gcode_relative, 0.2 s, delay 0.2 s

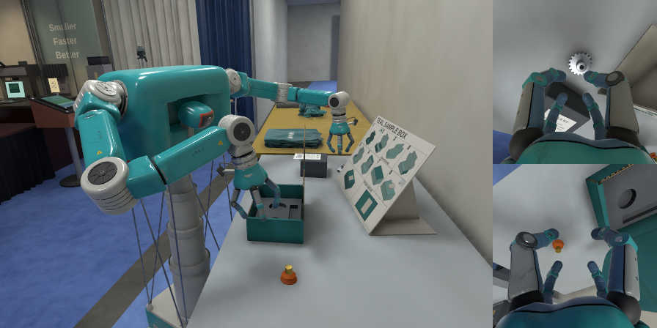R 468 -154 944, 17 15 -97, 69 69 22, 66, tips 0 -39 123, 40 0 123, 0 40 123, -39 0 123. L 425 552 898, 7 3 -100, 96 27 8, 40, tips 0 27 123, 27 0 123, 0 -27 123, -27 0 123. Base. Camera 865 -737 1319, -56 76 -34, 81 58 -5

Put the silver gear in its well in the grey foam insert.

T1 G91 G1 X35.4 Y-19.7 Z-15.0 A-3.2 B1.7 C8.9 S66.3
T2 G91 G1 X0.0 Y0.0 Z0.0 A0.0 B0.0 C0.0 S39.8
